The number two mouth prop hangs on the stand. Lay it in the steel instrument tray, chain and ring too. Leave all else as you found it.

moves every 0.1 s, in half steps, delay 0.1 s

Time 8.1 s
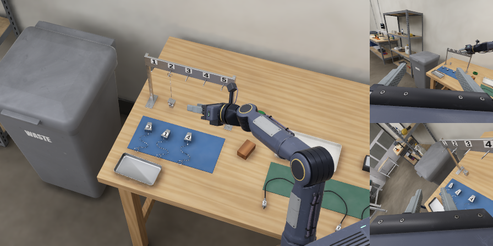C555 R499864524429544554569558543040e578807431 L480825343466507594594504534110e566811247

R450542593491544514500
R453542592499550515500
R458542589504554514500
R466542585506556513500e433572563
R470536579509554510500
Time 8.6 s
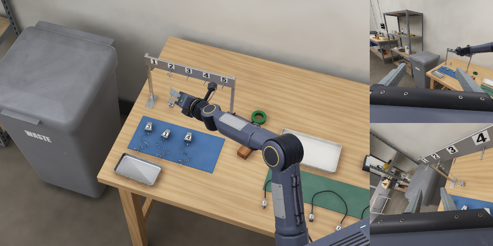C555 R486877549455538581572568509040e562823449 L480825343466507594594504534110e566811247

R472530567510550508500
R483524547509538505500
R491516531508526503500
R501502515506514502500
R501498503
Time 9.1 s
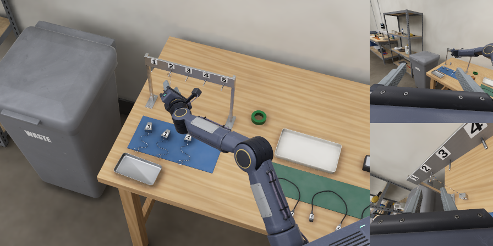C555 R481884561479531593569571491040e547838455 L480825343466507594594504534110e566811247

hold
R501498498500500500500
hold
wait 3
R503496497
R504494495
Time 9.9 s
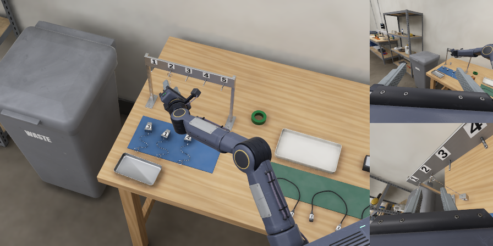C555 R481883561480531593569572491040e546838455 L480825343466507594594504534110e566811247

hold
hold
hold
R502500513
R502504530499502502500
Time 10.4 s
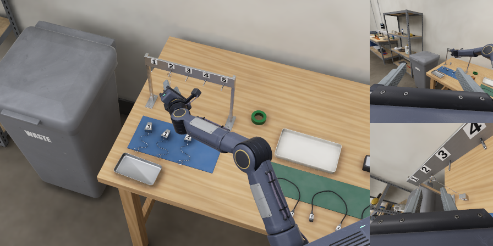C555 R481883562480531593569572491040e546839456 L480825343466507594594504534110e566811247

R501510547499502504500
R499510557
R498512554
R497510545501500503500
R495506532
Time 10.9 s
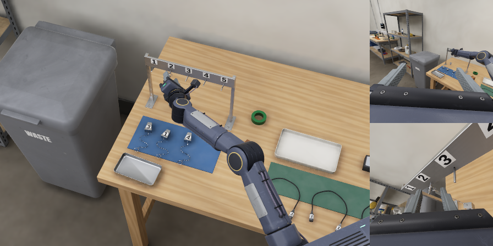C555 R480887576480531593568573490040e541855462 L480825343466507594594504534110e566811247

R498504523
R500502513
hold
hold
hold
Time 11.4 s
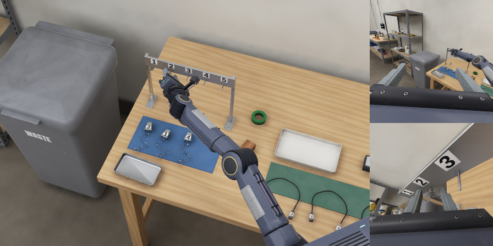C555 R480888579480531593567573490040e539863463 L480825343466507594594504534110e566811247

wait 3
R501496496
hold
R501496496
hold
hold
R501496496500500500460
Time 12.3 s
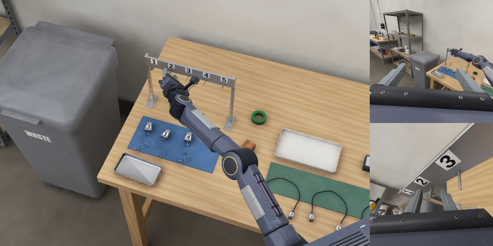C555 R480888579480531593567573490040e539862462 L480825343466507594594504534110e566811247

hold
hold
hold
R503498499
hold
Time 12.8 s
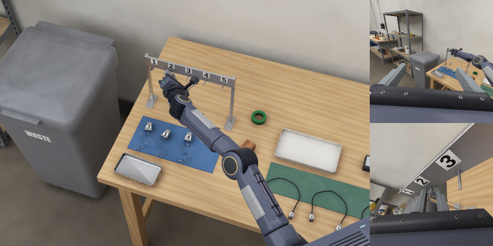C555 R480888579480531593567573490019e539862462 L480825343466507594594504534110e566811247

hold
hold
R501496496
hold
R499494491
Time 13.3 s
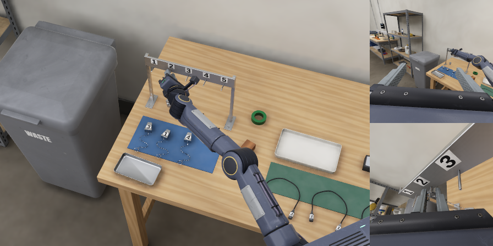C555 R480888579480531593567573490018e539862462 L480825343466507594594504534110e566811247

R498492487
R496490482
R495490477501498498500
R492488470499496497500
R490488463498492495500
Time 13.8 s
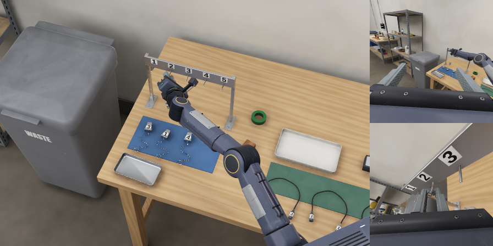C555 R478886574479532593568572491018e541855461 L480825343466507594594504534110e566811247

R486488455496488492500
R484490448497486490500
R484490442496482486500
R485490440493476483500
R484490437492472480500
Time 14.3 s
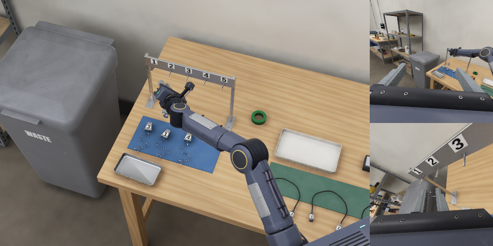C555 R474884561469538587577564500018e547841457 L480825343466507594594504534110e566811247

R484494437493470478500
R483494433494466475500
R485496433494466475500
R484496431494466475500
R484498431496464475500
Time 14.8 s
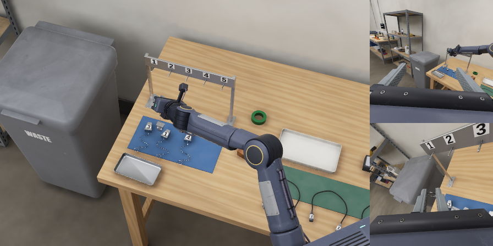C555 R469884543455551573586545522018e556832455 L480825343466507594594504534110e566811247

R485500429499464474500
R485504427499464474500
R484504424500464475500
R485506427502466475500
R487508428504466476500
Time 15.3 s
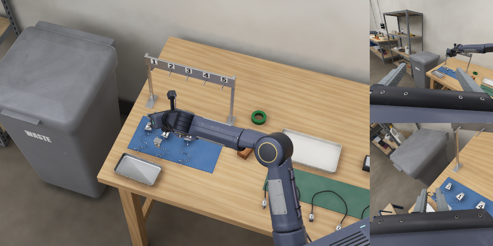C555 R464885524447564556583524550018e562829454 L480825343466507594594504534110e566811247

R487510428504468476500
R486512431504468476500
R488510438505472480500
R491510446505476485500
R493506453505480487500
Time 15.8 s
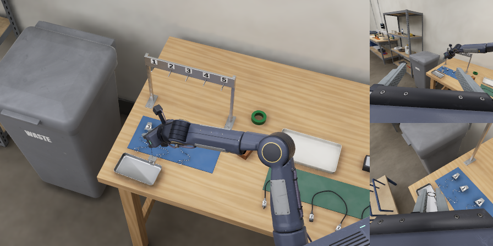C555 R461889507446572545569506572018e563827453 L479825343466507594594504534110e566811247

R494504462504484489500
R497502473503488492500
R498500482502492494500
R500500489501496498500
R500500494500498500500
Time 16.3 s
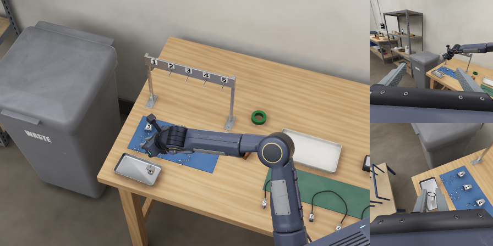C555 R459890500447575541561500579018e563827453 L480825343466507594594504534110e566811247

R503498497
hold
hold
hold
hold
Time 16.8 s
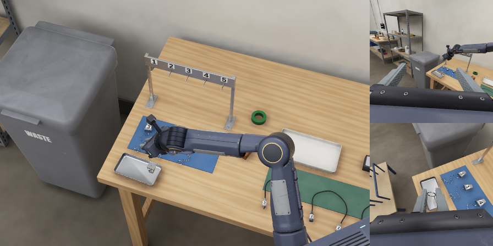C555 R459890500447575541561500579018e563827453 L480825343466507594594504534110e566811247

hold
R503498499
hold
hold
hold
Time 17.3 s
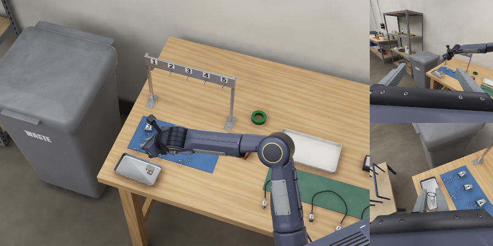C555 R459890500447575541561500579018e563827453 L480825343466507594594504534110e566811247

hold
hold
hold
hold
hold
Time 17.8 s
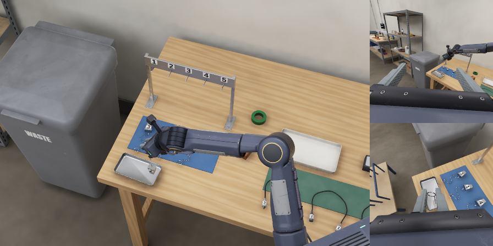C555 R459890500447575541561500579018e563827453 L480825343466507594594504534110e566811247

hold
hold
hold
hold
hold
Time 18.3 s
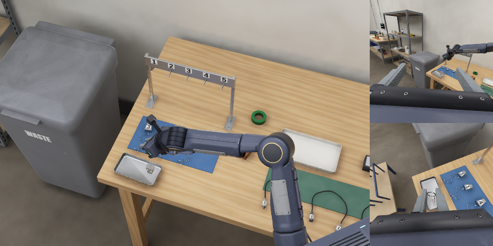C555 R459890500447575541561500579018e563827453 L480825343466507594594504534110e566811247

hold
hold
hold
hold
hold
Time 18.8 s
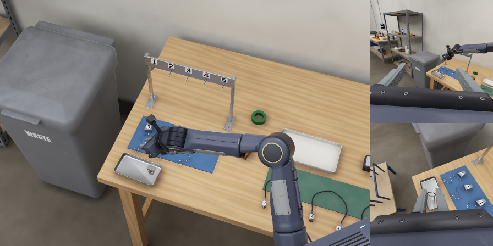C555 R459890500447575541561500579018e563827453 L480825343466507594594504534110e566811247

hold
hold
hold
hold
hold
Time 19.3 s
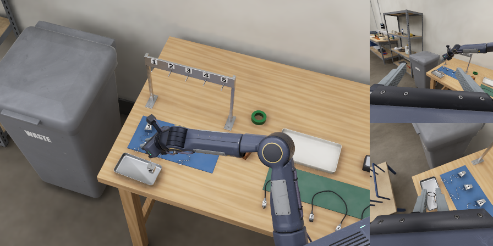C555 R459890500447575541561500579018e563827453 L480825343466507594594504534110e566811247

hold
hold
hold
hold
hold
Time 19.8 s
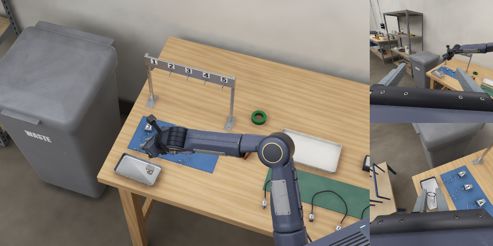C555 R459890500447575541561500579018e563827453 L480825343466507594594504534110e566811247

hold
hold
hold
hold
hold
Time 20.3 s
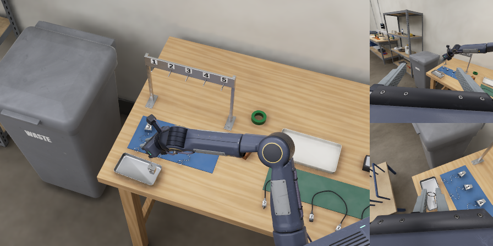C555 R459890500447575541561500579018e563827453 L480825343466507594594504534110e566811247

hold
hold
hold
hold
hold
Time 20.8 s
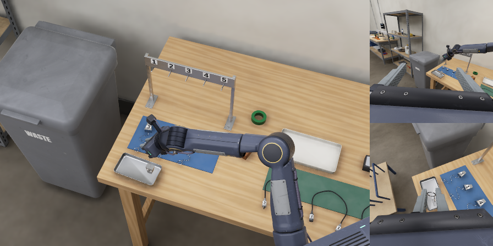C555 R459890500447575541561500579018e563827453 L480825343466507594594504534110e566811247

hold
R503500499
R500510500
R500524500
R500532500
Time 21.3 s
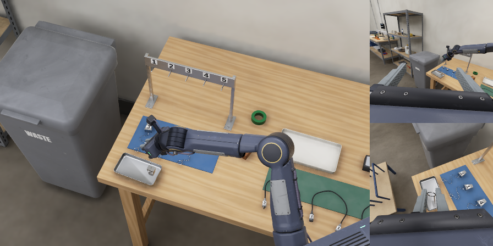C555 R459893500447575541561500579018e562828453 L480825343466507594594504534110e566811247

R500534500
R492532504
R480526508
R468514512
R458504517
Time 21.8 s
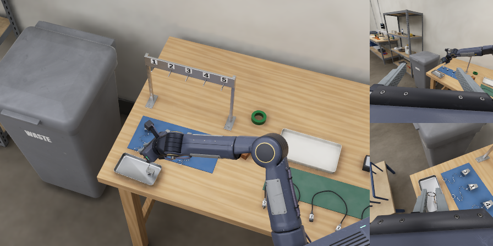C555 R455901502447575540561500579018e557834456 L480825343466507594594504534110e566811247

R453498520
R451498519
R454506518
R458516517
R470534513
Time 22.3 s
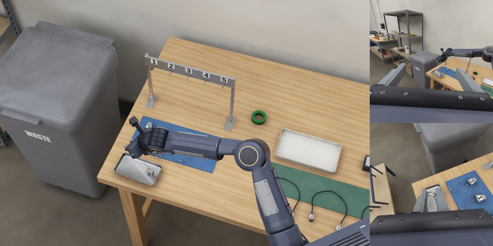C555 R442904508447575540561500579018e545844458 L480825343466507594594504534110e566811247

R483554507
R490568505501500498500
R491576507499500497500
R488578509497500497500
R493582508496500494500
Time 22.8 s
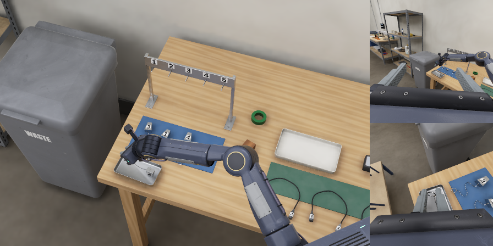C555 R437923511449576539561500579018e538857460 L480825343466507594594504534110e566811247

R494578506498500495500
R495572507497500497500
R497560503499500497500
R500544500
R501532498500500500500
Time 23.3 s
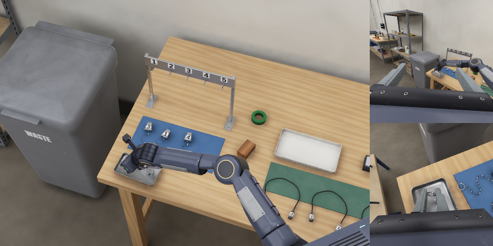C555 R436941512451579538561500579018e532870460 L480825343466507594594504534110e566811247

R503524499
R503512499
hold
hold
hold
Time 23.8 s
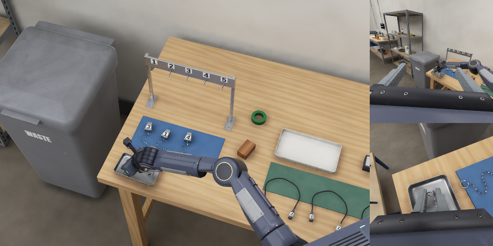C555 R436945512451579537561500579018e532872460 L480825343466507594594504534110e566811247

R496482501502500501500
R491466501503500503500
R484450503502500505500
R480436503504500506500
R477428505506500506500
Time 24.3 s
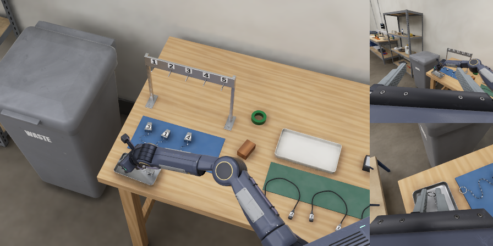C555 R432935513449577539561500579018e531869459 L480825343466507594594504534110e566811247

R475424506506500508500
R476426507504500508500
R480434503504500506500
R484446503
R489458502
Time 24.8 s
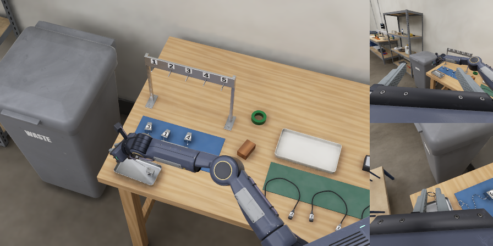C555 R426917515445572542561500579018e529864457 L480825343466507594594504534110e566811247

R491468501
R496476501
R505498498
R515522495499500497500
R526546492496500494500
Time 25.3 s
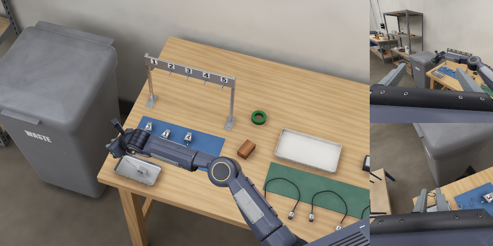C555 R426915515446573542561500579018e528864456 L480825343466507594594504534110e566811247

R533560490494500494500
R537568490494500492500
R537570490494500492500
R529564489496500494500
R520556492497500497500
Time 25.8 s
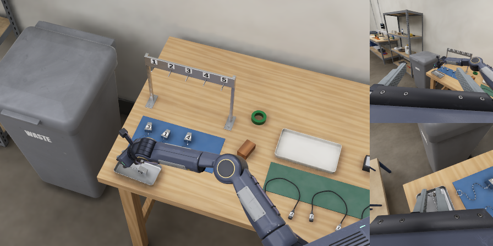C555 R435933513451578538561500579018e533867460 L480825343466507594594504534110e566811247

R510546495499500497500
R505540498
R503530499
R503524499
R503512499
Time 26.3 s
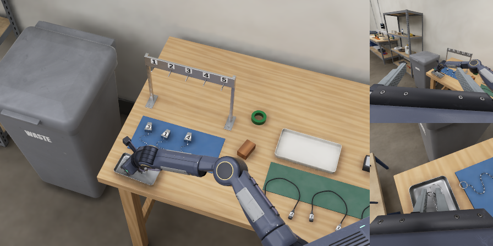C555 R436944512452579538561500579018e532872460 L480825343466507594594504534110e566811247

hold
hold
hold
R501498498500500500513
hold
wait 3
